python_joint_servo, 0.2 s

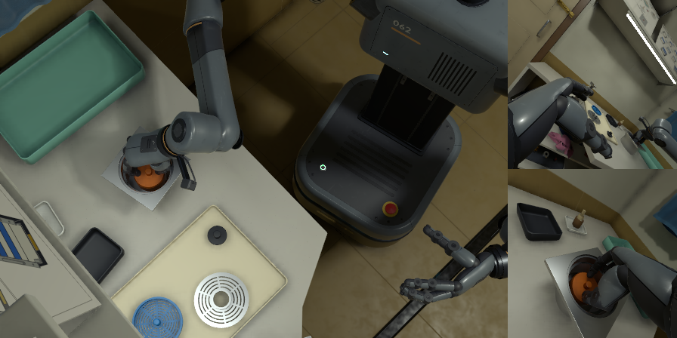R joints 19 62 -31 117 23 -100 100, 540 -372 56, 4 -3 -100, 49 -87 5, 16, tips 17 24 123, 25 68 124, 6 45 69, -13 42 61. L joints -34 60 -12 129 4 24 116, 414 181 144, 16 -98 -7, -98 -15 -16, 96, tips 17 13 122, 29 -106 124, 6 -107 125, -18 -107 121. Torso joints 592. Camera 745 35 1362, -24 -16 -96, -55 83 0
right.servo_j([0.329, 1.084, -0.546, 2.044, 0.403, -1.746, 1.747])
right.gripper.move(0.016)
right.move_thumb(0.017, 0.024, 0.123)
right.move_index(0.025, 0.068, 0.124)
right.move_middle(0.006, 0.045, 0.069)
right.move_ring(-0.013, 0.042, 0.061)
left.servo_j([-0.591, 1.046, -0.205, 2.248, 0.064, 0.414, 2.026])
left.gripper.move(0.096)
left.move_thumb(0.017, 0.013, 0.122)
left.move_index(0.029, -0.106, 0.124)
left.move_middle(0.006, -0.107, 0.125)
left.move_ring(-0.018, -0.107, 0.121)
torso.move(0.592)

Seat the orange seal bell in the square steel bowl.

right.servo_j([0.333, 1.086, -0.542, 2.048, 0.408, -1.755, 1.743])
right.gripper.move(0.022)
right.move_thumb(0.017, 0.017, 0.123)
right.move_index(0.026, 0.069, 0.124)
right.move_middle(0.006, 0.044, 0.074)
right.move_ring(-0.013, 0.041, 0.066)
